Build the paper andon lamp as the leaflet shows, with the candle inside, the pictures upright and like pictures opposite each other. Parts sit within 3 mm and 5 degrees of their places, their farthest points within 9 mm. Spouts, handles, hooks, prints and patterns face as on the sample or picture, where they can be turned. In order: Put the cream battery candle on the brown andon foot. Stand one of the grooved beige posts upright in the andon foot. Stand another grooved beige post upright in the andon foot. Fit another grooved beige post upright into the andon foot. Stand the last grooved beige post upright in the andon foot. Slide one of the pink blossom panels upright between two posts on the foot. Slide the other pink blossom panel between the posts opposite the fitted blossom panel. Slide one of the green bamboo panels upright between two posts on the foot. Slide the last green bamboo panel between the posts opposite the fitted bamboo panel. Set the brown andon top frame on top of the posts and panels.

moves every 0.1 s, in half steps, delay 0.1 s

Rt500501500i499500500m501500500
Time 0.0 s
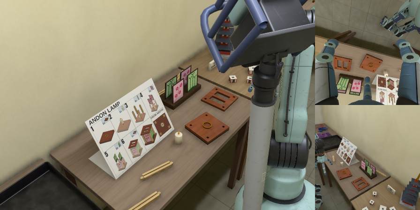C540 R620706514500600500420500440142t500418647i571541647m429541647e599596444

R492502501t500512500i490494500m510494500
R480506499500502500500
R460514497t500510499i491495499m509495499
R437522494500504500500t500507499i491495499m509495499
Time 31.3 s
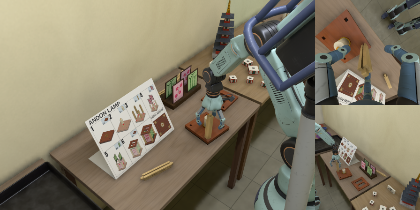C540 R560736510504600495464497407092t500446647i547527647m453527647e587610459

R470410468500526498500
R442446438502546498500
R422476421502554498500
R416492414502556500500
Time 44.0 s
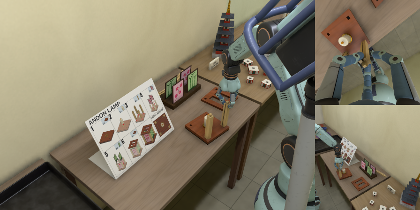C540 R582734532506600499593494465026t500481646i519511647m482511647e595614470

R500508500
hold
hold
hold
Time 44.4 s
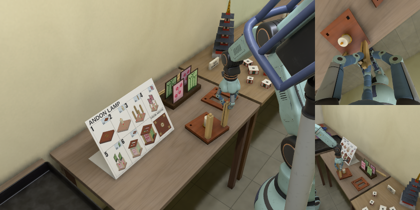C540 R582735532506600499593494465025t500482646i519511647m482511647e595615470

hold
R500504500t500502499m502497499
R500506500t500501500m501500500
R500508500t500498500i502501500m498501500
R500512500t500496500i504502500m496502500
R500530500502500500500t500488500i509505500m490505499
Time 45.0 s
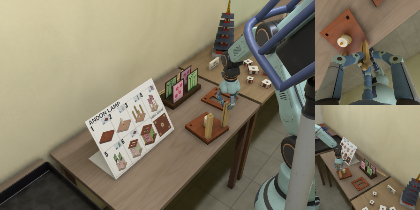C540 R582737532506600499593494465029t500479646i521512647m481512647e594615471

R500548500504500500500t500486501i509505500m488506500
R500560500506502500500i507504500m491504500
R500562500508502501500
R502552500
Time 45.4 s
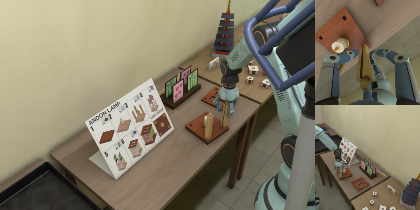C540 R582749532505600503593496464053t500466647i530517647m470517647e592620476

R500534500
R500526500
R500524500
R500526500
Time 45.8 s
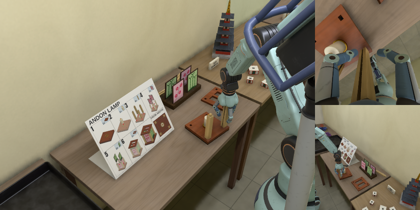C540 R582754532505600504593497464054t500466647i530517647m469518647e592623478

R500528500
R500522500
R502520498
hold
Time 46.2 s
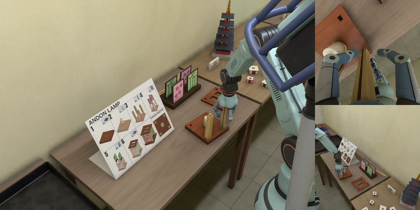C540 R582755533504600504593497464054t500466647i530517647m469518647e591624479

hold
hold
R502520500
hold
R502520500
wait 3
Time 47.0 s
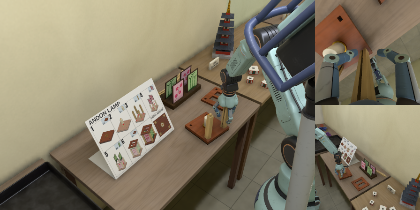C540 R582755533504600504593497464054t500466647i530517647m469518647e592624479

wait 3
R502512498t500505500i495497500m505497500
R502500498
R500484500t500501500i499499500m501499500
R500462500t500505498i495497498m506497498
R500430500t500501500i499500500m501499500
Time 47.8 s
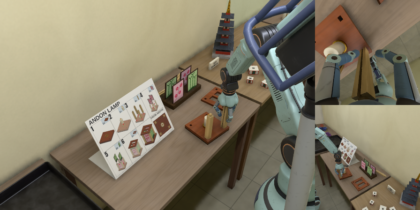C540 R582751533505600504593497464045t500470646i526515646m474515646e592622477

R500406498
R500392500
R496388500
R476398498
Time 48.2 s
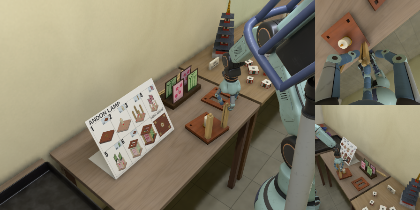C540 R581728533505600504593497464043t500471647i525515647m474514647e596611465

R449424493
R415454490
R391484488
R381500486
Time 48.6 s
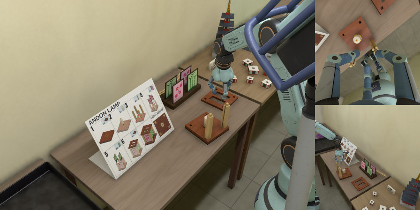C540 R564717531506600504593496464043t500471647i525515647m474514647e591609461

R387508486
R405518489
R423530489
R453532493
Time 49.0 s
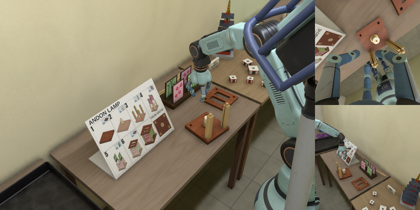C540 R543721528506600504593496464043t500471647i525515647m474514647e581615463

R480528499
R496516500
hold
hold
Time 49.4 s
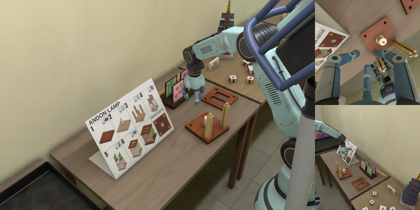C540 R540725528505600504593496464043t500471647i525515647m474514647e579617464

hold
hold
B504497500
B511492500
B519486500
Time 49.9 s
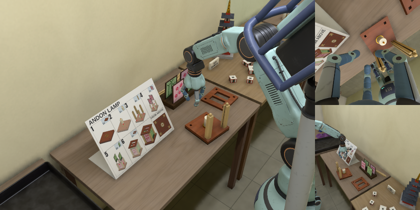C540 R540724529505600504593497464043t500471647i525515647m474514647e579617467

B526480500
B532476500
B537472499
B541469499
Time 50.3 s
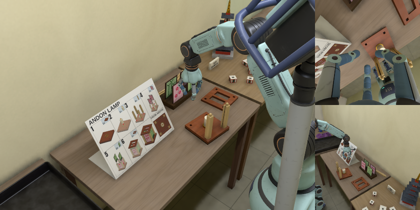C540 R537725544505600504593497464043t500471647i525515647m474514647e575617483

B543467500
B545465500
B546464500
B545466500
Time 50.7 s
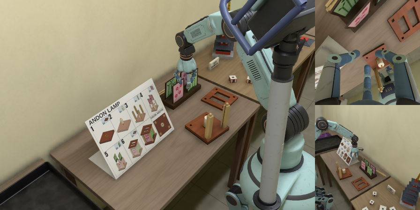C540 R532725568505600504593496464043t500471647i525515647m474514647e570617508

B543467500
B540470500
B535473500
B530477500
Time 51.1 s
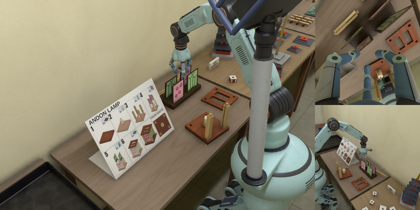C540 R527725591505600504593496464043t500471647i525515647m474514647e565617530

B522483500
B516488500
B508494500
hold
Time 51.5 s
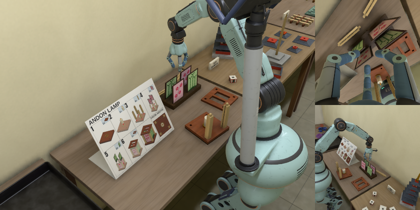C540 R525725603505600504593496464043t500471647i525515647m474514647e563617539

hold
R500486498 B500500500
R498470500500498500500
R494448502498488498500
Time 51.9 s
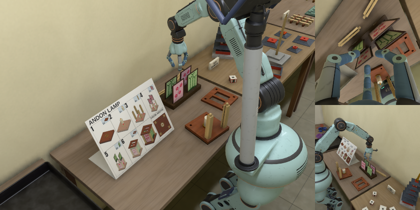C540 R525723602505600504593497464043t500471647i525515647m474514647e564616538

R490430501496476498500
R482436497494460498500
R476456498492444497500
R472476500490438497500
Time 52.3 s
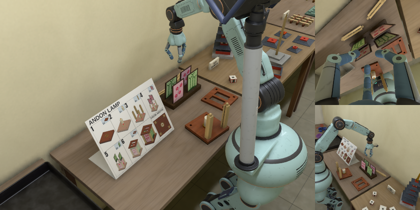C540 R522709602506600502599494487043t500471647i525515647m474514647e564615536

R472490500490440497500
R472498500490438499500
R472500500488438499500
R472500500488438499500
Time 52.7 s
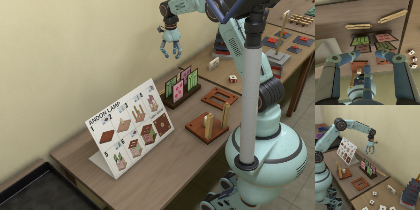C540 R515707602508600497594493534043t500471647i525515647m474514647e560619539

R472502500488438501500
R472504500488438503500
R472508500488438503500
R472524498488438503500
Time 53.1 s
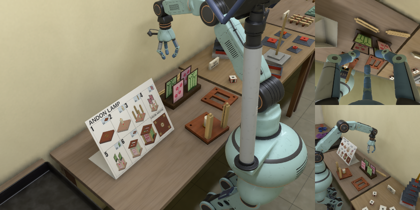C540 R509708602510599492567499574043t500471647i525515647m474514647e555625542

R472546498488440503500
R478578500490452503500
R484604501492464503500
R492618501496480502500
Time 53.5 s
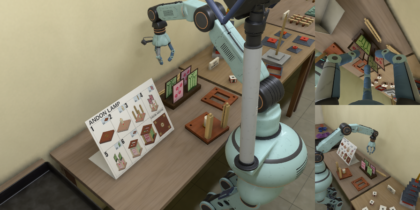C540 R504721602513599488532507594043t500471647i525515647m474514647e550635547

R496618500498492502500
R500614500
R500610500
R500590500
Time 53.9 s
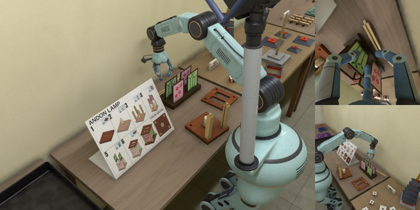C540 R503747602513598487526509596043t500471647i525515647m474514647e545647552

R502570500
R502544500
R500526500
hold
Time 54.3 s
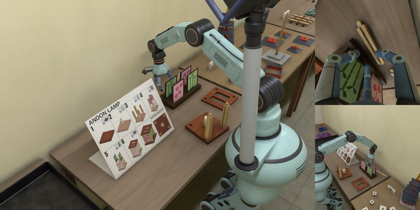C540 R503760602513598487526509596043t500471647i525515647m474514647e544653554

R500504500
hold
hold
hold
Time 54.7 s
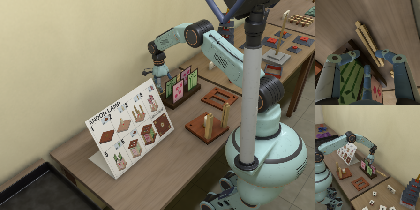C540 R503761602512598488526509596043t500471647i525515647m474514647e544654554

R498508500504500502500
R498518500506500506500
R498526500504500506500
R498530500502500504500
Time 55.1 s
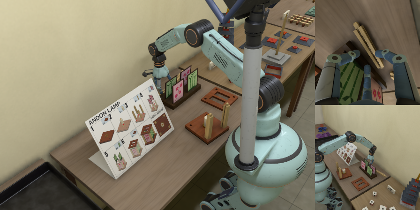C540 R503765602510599491525507596043t500471647i525515647m474514647e544653554

R498534500502500502500
R498530502
R493520509
R485510515
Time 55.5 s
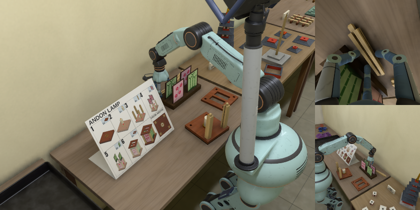C540 R502771603509599491525506597043t500471647i525515647m474514647e543658555

R483502515
R485494513
R491482509
R498472502
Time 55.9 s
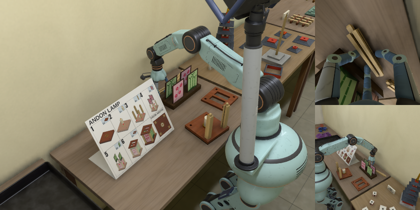C540 R499769605509599491525506597043t500471647i525515647m474514647e542661555

R500470500
R500476500
R502488500
hold
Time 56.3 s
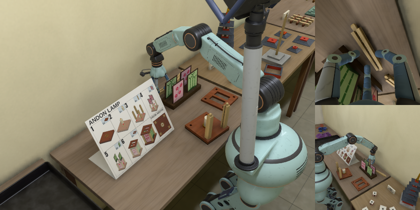C540 R499764605509599492525506597043t500471647i525515647m474514647e543658555

R500500500
hold
Rt500494500i505502500m495503500
R504498504502494500500t500482500i515508500m485509500
R509496511506486498500i515508500
R515494521512476495500
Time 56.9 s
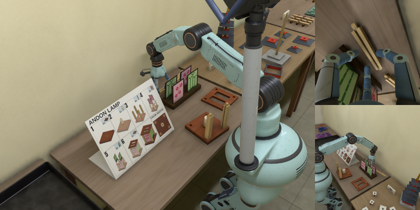C540 R500764606509599493522505597063t500459647i534519647m466519647e543657554

R524494528516466493500
R533492536517458489500
R533490538519454485500
R528492534517458485500
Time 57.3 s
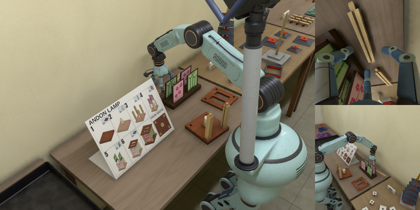C540 R506763614516598508495493600078t500453647i541523647m460523647e543653553

R522494525513468487500
R513496515507480491500
R507498510504490496500
R504500504502496498500
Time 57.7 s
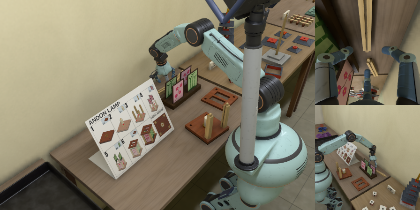C540 R510761619521596520473486595078t500453647i541523647m460523647e544652553

hold
hold
R500500500
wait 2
R500508498502502500500t500512500i490494500m510494500
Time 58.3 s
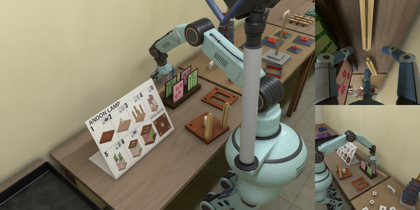C540 R510761619521596520472486595078t500453647i541523647m460523647e544651553

R502520498
R502534498500502500500t500512500i489494500m511494500
R502542498t500513500i489494500m511494500
R500534498t500513500i489494500m511494500
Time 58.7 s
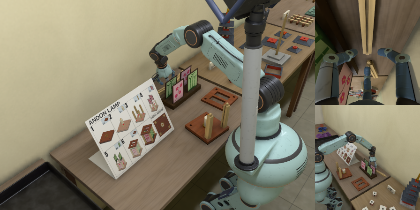C540 R511768618521595521473486595049t500468647i529516647m472516647e543655554

R500522500t500513500i489494500m511494500
Rt500503499i497498499m503498499
Rt500504498i494497498m506497498
Rt500502499i498499499m502499499
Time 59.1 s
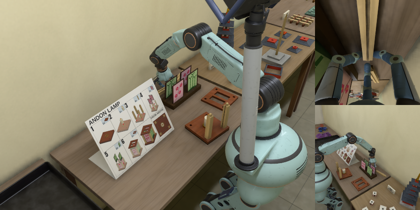C540 R511771618521595521473485595029t500478646i520512646m480511646e542657554

Rt500505499i495497499m505497499
hold
hold
hold
